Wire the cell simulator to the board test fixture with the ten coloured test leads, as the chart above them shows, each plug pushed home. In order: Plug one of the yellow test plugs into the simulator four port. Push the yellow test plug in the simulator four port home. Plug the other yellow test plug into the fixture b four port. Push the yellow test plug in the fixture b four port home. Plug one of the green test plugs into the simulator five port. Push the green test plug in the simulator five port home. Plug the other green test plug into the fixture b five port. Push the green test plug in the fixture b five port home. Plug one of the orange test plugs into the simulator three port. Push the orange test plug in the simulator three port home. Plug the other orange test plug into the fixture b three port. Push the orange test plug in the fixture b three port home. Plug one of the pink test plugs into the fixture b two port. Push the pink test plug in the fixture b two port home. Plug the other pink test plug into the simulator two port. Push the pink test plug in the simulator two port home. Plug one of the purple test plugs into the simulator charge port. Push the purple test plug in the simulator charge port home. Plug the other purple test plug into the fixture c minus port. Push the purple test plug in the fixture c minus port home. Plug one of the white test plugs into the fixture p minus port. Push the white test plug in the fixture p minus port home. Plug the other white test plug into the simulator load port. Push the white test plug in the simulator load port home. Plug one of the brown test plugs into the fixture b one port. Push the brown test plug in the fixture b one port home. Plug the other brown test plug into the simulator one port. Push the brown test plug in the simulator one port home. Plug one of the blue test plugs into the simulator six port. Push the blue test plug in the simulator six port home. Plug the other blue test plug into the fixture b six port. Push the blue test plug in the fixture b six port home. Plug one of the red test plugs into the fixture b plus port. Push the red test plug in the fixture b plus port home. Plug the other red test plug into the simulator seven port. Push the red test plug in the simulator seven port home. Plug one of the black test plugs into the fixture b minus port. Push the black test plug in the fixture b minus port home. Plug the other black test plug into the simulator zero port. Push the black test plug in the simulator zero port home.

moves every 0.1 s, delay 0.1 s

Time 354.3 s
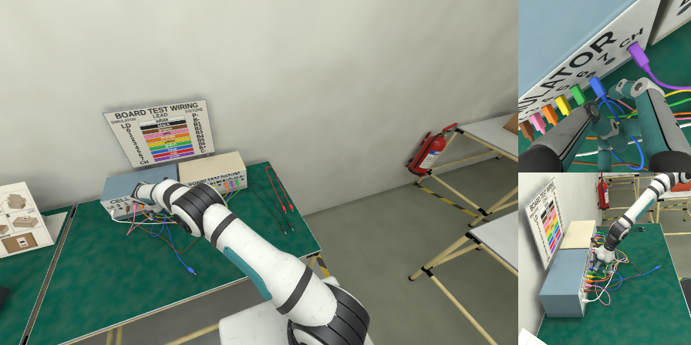C543 R382700405483586547529550419039t500528600i517496643m516522609r484522608l482495645e466598323

Ri493500500l507498500
Ri490502496l510503495
Ri489502495l511505493
Ri488503493
Ri488502492
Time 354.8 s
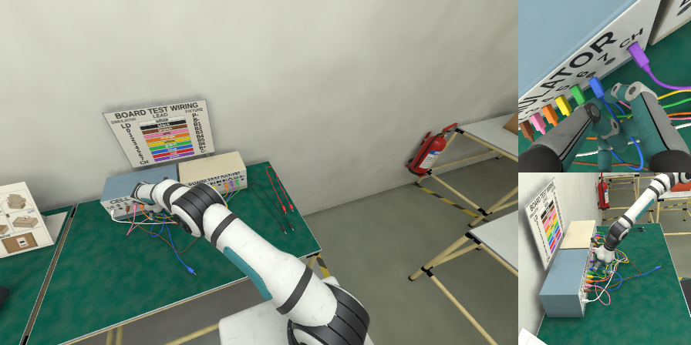C543 R382700406483587547529550419039t500528600i511498642m516522609r484522608l490496642e466598323

hold
hold
Rl507501496
Ri489501493
hold
hold
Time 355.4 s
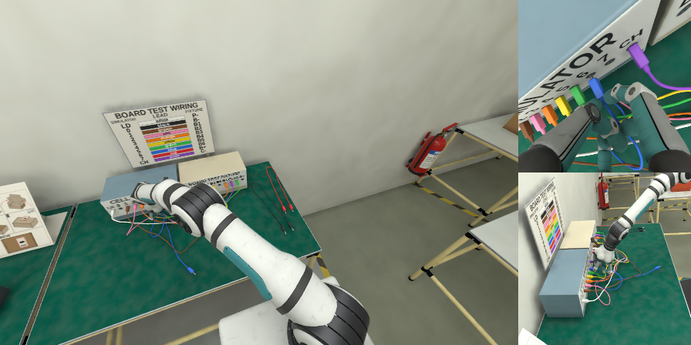C543 R382700406483586547529550419039t500528600i510498642m516522609r484522608l490497642e466598323

R500498501
R499497504
R498497507
R498498510
R498498510
R498497510i489494495l506495498
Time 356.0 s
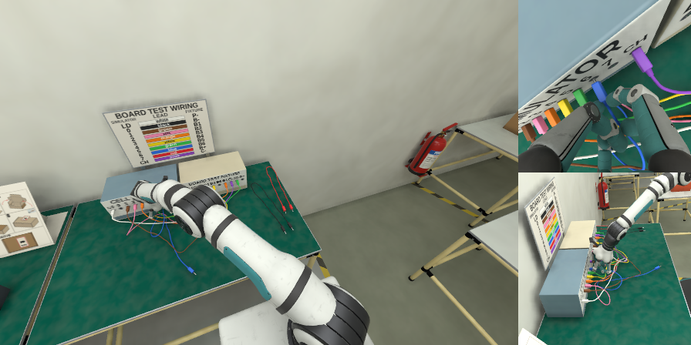C543 R381700408484587547529550418039t500528600i510504641m516522609r484522608l490502641e465601324

R498497509i490492496l506492499
R498496509i489492495l507493498
R498496509
R498496509
hold
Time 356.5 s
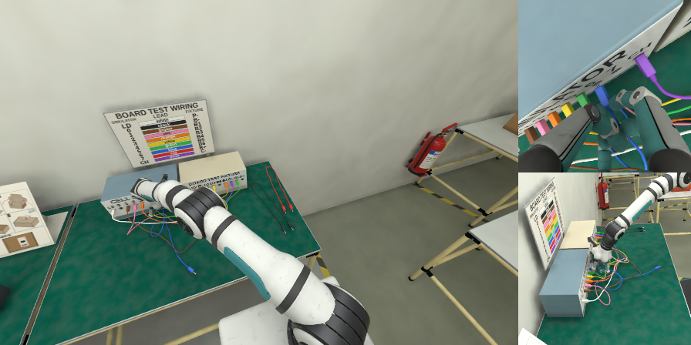C543 R380699410484587547529549418039t500528600i511509639m516522609r484522608l490507639e465604325

R498498508
R498500508
R499501507
R501500503
R502499499
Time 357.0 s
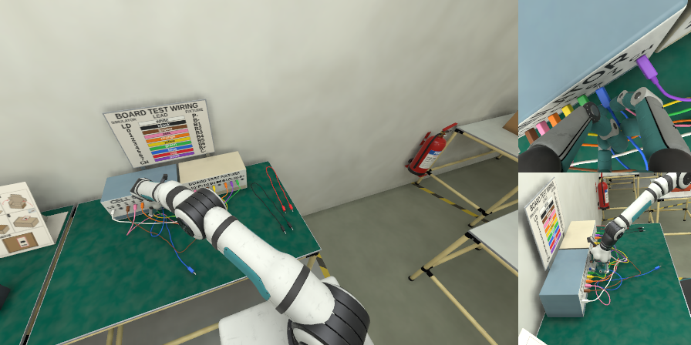C543 R380699410484587547529550418039t500528600i511510638m516522609r484522608l490507639e465604325

R502498496
R503498495
R503498496
hold
hold
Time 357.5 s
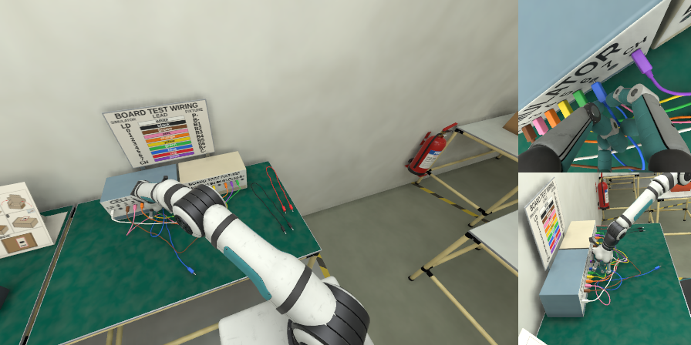C543 R381699407483587547529550419039t500528600i510502641m516522609r484522608l490500641e466600323

hold
R500498503i489498493
R498499506l507499496
R498499508
R498499509i489495495l507497497
R498500509
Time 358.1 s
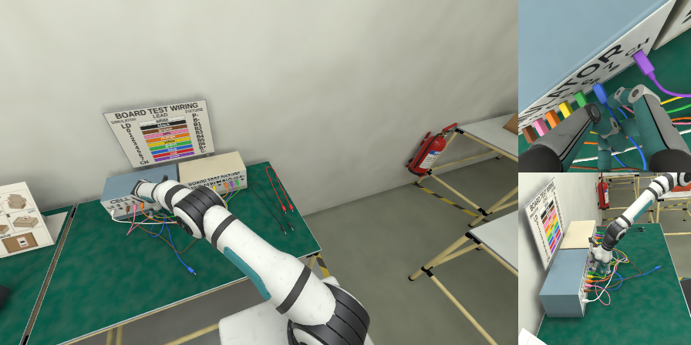C543 R380700409484587547529550418039t500528600i511505640m516522609r484522608l490503640e465602324

R498500508
R498499508
R498498508
R498497508
R498496508
